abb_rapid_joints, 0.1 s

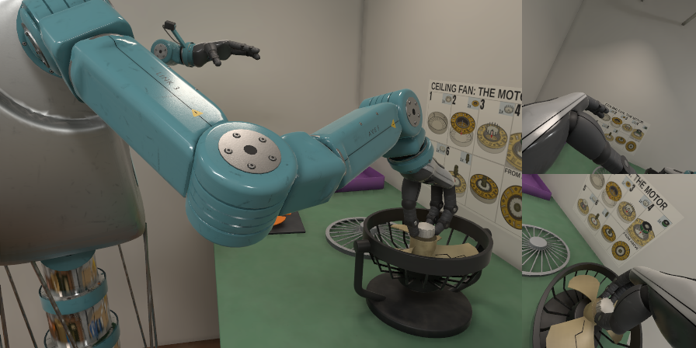R joints 25 57 -18 97 43 -67 27, 509 -440 150, -1 -1 -100, 99 -16 -1, 23, tips 16 28 124, 24 66 125, 6 67 125. L joints 29 30 -8 130 62 -57 66, 460 97 431, 10 -96 -26, -98 -5 -19, 96, tips 15 12 123, 21 -106 124, 4 -106 125. Torso joints 388. Base. Camera -30 -788 431, 51 81 -30, 84 -54 -2
T_ROB_R: MoveAbsJ [25.1,56.9,-18.1,97.1,43.3,-66.7,27.2], vmax, fine, tool0;
T_ROB_R: g_MoveTo 23.4;
T_ROB_R: Set_thumb [16.5,28.1,124.1];
T_ROB_R: Set_index [23.9,66.4,124.8];
T_ROB_R: Set_middle [6.2,66.5,124.7];
T_ROB_L: MoveAbsJ [29.4,29.7,-7.5,129.6,62.3,-57.2,66.2], vmax, fine, tool0;
T_ROB_L: g_MoveTo 96.0;
T_ROB_L: Set_thumb [15.1,11.9,123.1];
T_ROB_L: Set_index [21.2,-105.6,124.3];
T_ROB_L: Set_middle [4.1,-106.1,125.3];
Set_torso [387.5];
Set_base [0.0,0.0,0.0];

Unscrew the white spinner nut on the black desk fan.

T_ROB_R: MoveAbsJ [27.9,59.7,-19.7,88.2,67.0,-59.2,-8.7], vmax, fine, tool0;
T_ROB_R: g_MoveTo 8.4;
T_ROB_R: Set_thumb [16.4,46.6,118.6];
T_ROB_R: Set_index [22.9,58.9,122.8];
T_ROB_R: Set_middle [6.1,57.1,121.7];
T_ROB_L: MoveAbsJ [29.4,29.7,-7.6,129.5,62.3,-57.2,66.2], vmax, fine, tool0;
